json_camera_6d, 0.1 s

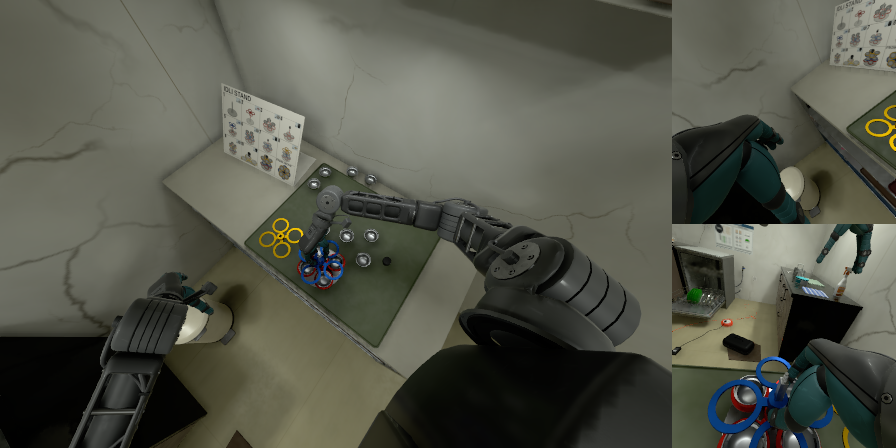R -59 119 759, 19 68 71, -84 49 -24, 19, tips 16 21 124, 16 66 126, 7 45 64, -10 42 56. L -346 172 548, 0 45 89, 76 57 -29, 96, tips 15 12 123, 21 -106 124, 4 -106 125, -13 -107 122. Base. Camera 1673, 0 -45 -89
{"right": {"position": [-0.059, 0.119, 0.759], "rotation": [0.510, 0.549, -0.663, -0.839, 0.486, -0.243], "gripper": 0.019, "thumb": [0.016, 0.021, 0.124], "index": [0.016, 0.066, 0.126], "middle": [0.007, 0.045, 0.064], "ring": [-0.010, 0.042, 0.056]}, "left": {"position": [-0.346, 0.172, 0.548], "rotation": [0.645, -0.681, 0.347, 0.764, 0.575, -0.293], "gripper": 0.096, "thumb": [0.015, 0.012, 0.123], "index": [0.021, -0.106, 0.124], "middle": [0.004, -0.106, 0.125], "ring": [-0.013, -0.107, 0.122]}, "base": [0.000, 0.000, 0.000]}

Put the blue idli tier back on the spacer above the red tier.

{"right": {"position": [-0.059, 0.119, 0.759], "rotation": [0.510, 0.549, -0.662, -0.839, 0.486, -0.243], "gripper": 0.023, "thumb": [0.015, 0.021, 0.124], "index": [0.016, 0.071, 0.126], "middle": [0.007, 0.045, 0.070], "ring": [-0.010, 0.042, 0.061]}, "left": {"position": [-0.346, 0.172, 0.548], "rotation": [0.645, -0.681, 0.347, 0.764, 0.575, -0.293], "gripper": 0.096, "thumb": [0.015, 0.012, 0.123], "index": [0.021, -0.106, 0.124], "middle": [0.004, -0.106, 0.125], "ring": [-0.013, -0.107, 0.122]}, "base": [0.000, 0.000, 0.000]}
